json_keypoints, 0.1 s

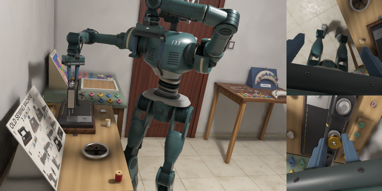R 355 -407 269, 1 0 -100, 93 -37 0, 30. L 414 44 486, 0 0 -100, 0 -100 0, 110. Base. Camera 1323 478 641, -86 -40 -32, -46 88 13
{"right": {"points": [353.9, -406.9, 389.2, 331.2, -397.3, 269.1, 377.8, -416.1, 269.3]}, "left": {"points": [414.4, 44.0, 606.0, 414.4, -21.0, 486.0, 414.4, 109.0, 486.0]}, "base": [0.0, 0.0, 0.000]}

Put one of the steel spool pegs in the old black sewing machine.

{"right": {"points": [353.5, -406.9, 389.5, 329.5, -409.2, 269.3, 379.5, -404.3, 269.7]}, "left": {"points": [414.4, 44.3, 605.9, 414.4, -20.7, 485.9, 414.4, 109.3, 485.9]}, "base": [0.2, 0.1, 0.000]}
